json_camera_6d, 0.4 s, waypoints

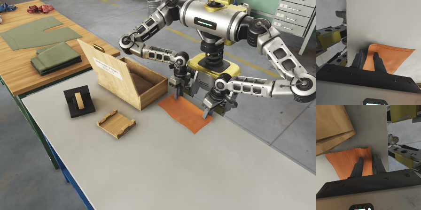R 111 -53 1230, -1 81 59, 75 -38 54, 31. L 240 46 1112, -17 69 71, -75 38 -55, 31. Base. Camera 780, 0 -76 -66
{"right": {"position": [0.111, -0.053, 1.230], "rotation": [-0.664, -0.448, 0.598, 0.747, -0.382, 0.544], "gripper": 0.031}, "left": {"position": [0.240, 0.046, 1.112], "rotation": [0.643, 0.621, -0.448, -0.746, 0.379, -0.547], "gripper": 0.031}, "base": [0.000, 0.000, 0.000]}

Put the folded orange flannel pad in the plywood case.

{"right": {"position": [0.111, -0.053, 1.230], "rotation": [-0.663, -0.447, 0.600, 0.748, -0.387, 0.539], "gripper": 0.026}, "left": {"position": [0.239, 0.047, 1.112], "rotation": [0.638, 0.623, -0.453, -0.753, 0.381, -0.537], "gripper": 0.026}, "base": [0.000, 0.000, 0.000]}
